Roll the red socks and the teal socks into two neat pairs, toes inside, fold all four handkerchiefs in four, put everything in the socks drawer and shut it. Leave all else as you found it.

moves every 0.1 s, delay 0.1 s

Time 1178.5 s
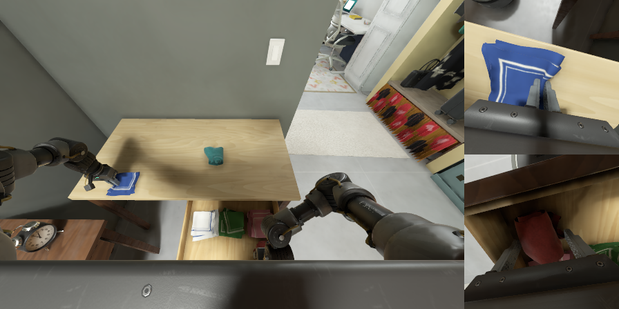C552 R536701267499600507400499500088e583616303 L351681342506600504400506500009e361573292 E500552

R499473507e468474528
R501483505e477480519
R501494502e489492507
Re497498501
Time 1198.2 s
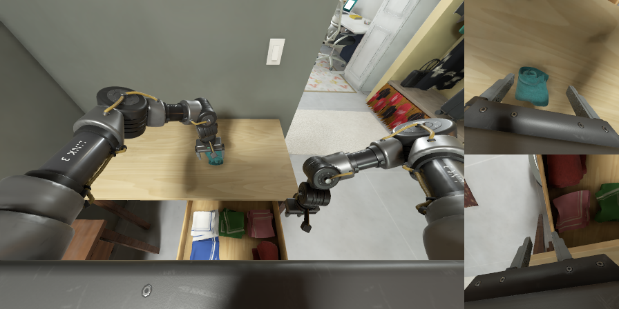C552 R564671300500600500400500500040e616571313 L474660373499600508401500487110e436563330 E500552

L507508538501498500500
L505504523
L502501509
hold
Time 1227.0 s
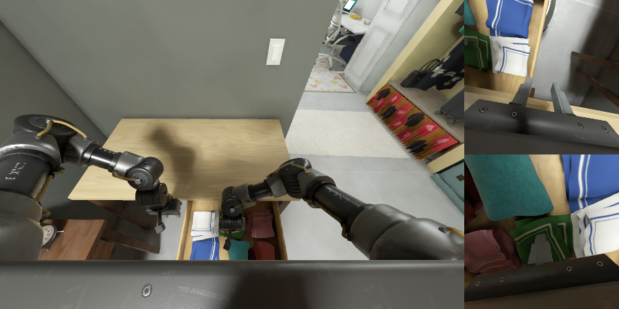C552 R499706294500600507400500500000e551609310 L436672300500600500400500500040e386570315 E500552

R500508500
R498506499
R497503500
R495501500
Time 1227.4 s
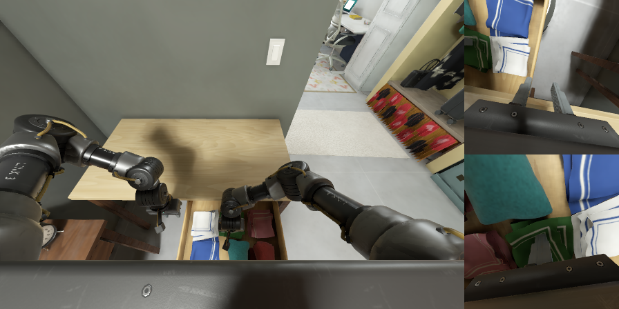C552 R498709294500600507400500500000e550610309 L436671300500600500400500500040e386570315 E500552

R495500500
R496500500
R496500500
R496500500
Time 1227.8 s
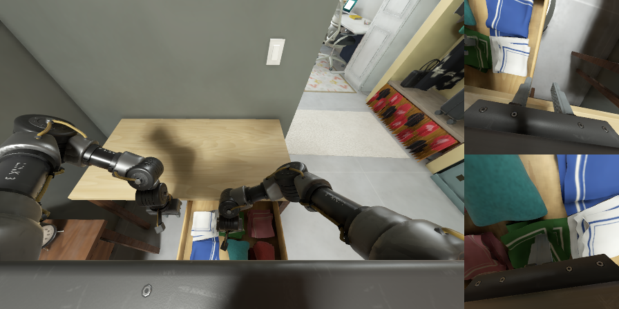C552 R496709294500600507400500500000e548610308 L436672300500600500400500500040e386570315 E500552

hold
hold
hold
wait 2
R501500500
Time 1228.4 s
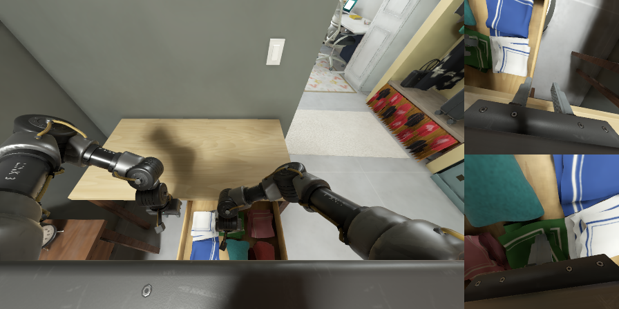C552 R495709294500600507400500500000e548611308 L436672300500600500400500500040e386570315 E500552

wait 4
R500501500
hold
R500502499
R498501499
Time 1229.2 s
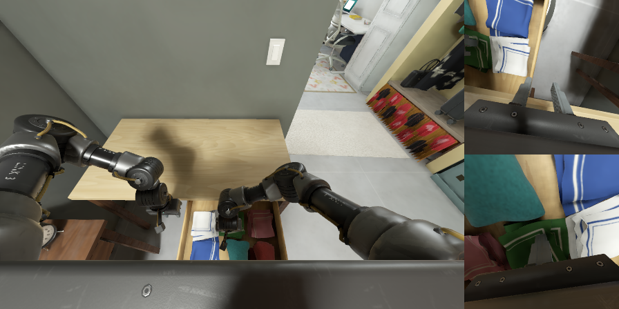C552 R495709294500600507400500500000e548611308 L436672300500600500400500500040e386570315 E500552

R497501500
R496500501
R496500501
R496500500
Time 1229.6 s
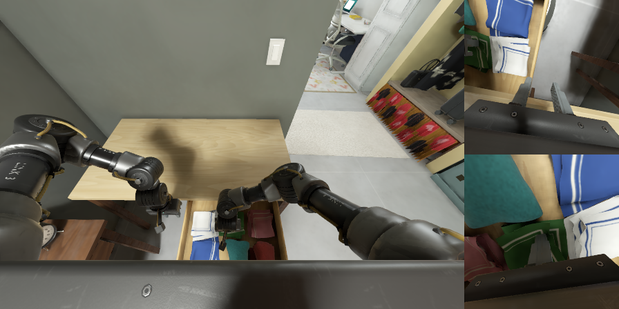C552 R494709295500600507400500500000e546611307 L436672300500600500400500500040e386570315 E500552

R496500500
R497500500
hold
hold
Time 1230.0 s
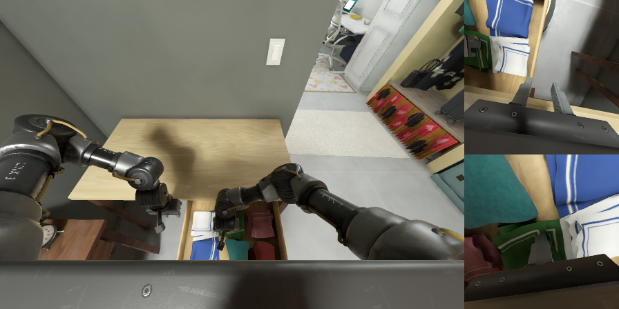C552 R493710295500600507400500500000e545611307 L436672300500600500400500500040e386570315 E500552

hold
R501500500
R502501500
R502502500
hold
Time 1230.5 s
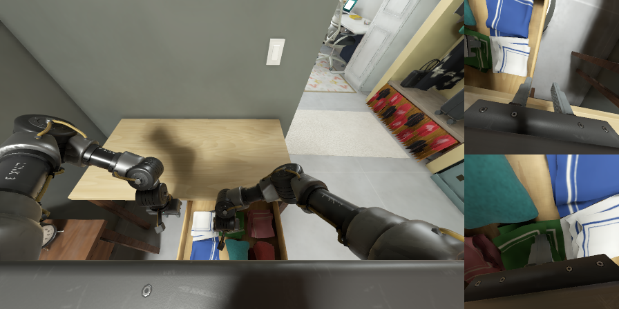C552 R493710295500600507400500500000e546611307 L436672300500600500400500500040e386570315 E500552

R501501500
hold
R499500500
R497500500
R496500500
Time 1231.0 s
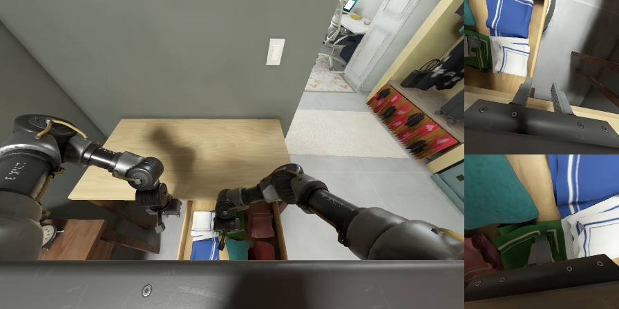C552 R493710295500600507400500500000e545611307 L436672300500600500400500500040e386570315 E500552

R495500500
R495500500
R496500500
hold
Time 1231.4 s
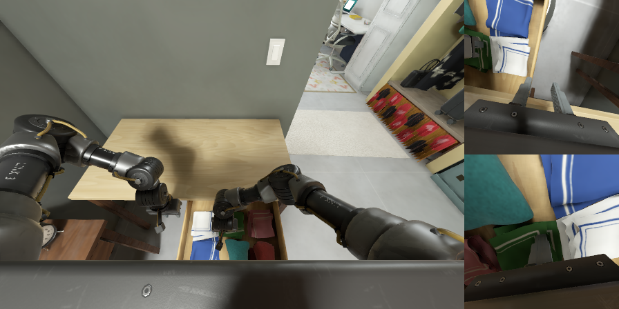C552 R491710295500600507400500500000e544611306 L436672300500600500400500500040e386570315 E500552

hold
hold
R498499501
R496500501
R495500501
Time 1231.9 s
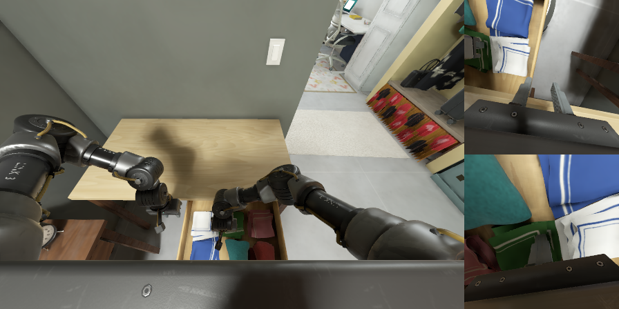C552 R490710295500600507400500500000e542611306 L436672300500600500400500500040e386570315 E500552

R495500501
R495499502
R495500502
R496500502
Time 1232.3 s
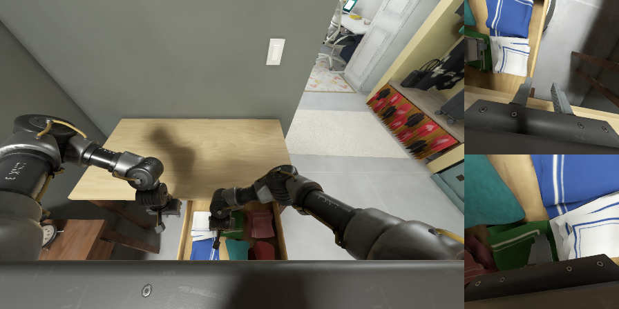C552 R488710296500600507400500500000e541611306 L436672300500600500400500500040e386570315 E500552

R496499501
R497497501
R499495500
R500493500
